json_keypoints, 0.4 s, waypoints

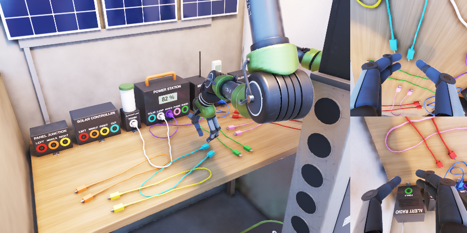R 418 -244 134, 17 0 -99, 0 100 0, 31, tips 0 -24 145, 12 23 146, -12 23 147. L 278 184 63, 1 -7 -100, 97 26 -1, 30, tips 0 24 145, 12 -23 147, -12 -23 147. Base. Camera -452 679 584, 80 -40 -45, -47 -88 -4
{"right": {"points": [397.2, -243.4, 251.9, 417.6, -268.8, 133.7, 417.8, -218.3, 133.7], "thumb": [0.0, -24.5, 145.5], "index": [11.5, 23.0, 146.5], "middle": [-11.5, 23.2, 146.7]}, "left": {"points": [277.3, 192.4, 182.7, 302.6, 190.8, 62.8, 254.3, 177.7, 63.2], "thumb": [0.0, 24.1, 145.4], "index": [11.5, -22.7, 146.6], "middle": [-11.5, -23.3, 146.5]}, "base": [0.0, 0.0, 0.000]}

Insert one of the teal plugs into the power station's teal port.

{"right": {"points": [397.1, -243.5, 252.0, 417.5, -268.9, 133.8, 417.6, -218.2, 133.8], "thumb": [0.0, -24.7, 145.2], "middle": [-11.5, 23.4, 146.7]}, "left": {"points": [281.3, 194.0, 151.7, 306.7, 188.5, 31.9, 257.1, 182.4, 32.1], "thumb": [0.0, 24.3, 145.1], "index": [11.5, -22.8, 146.5], "middle": [-11.5, -23.4, 146.4]}, "base": [0.2, 0.0, 0.000]}
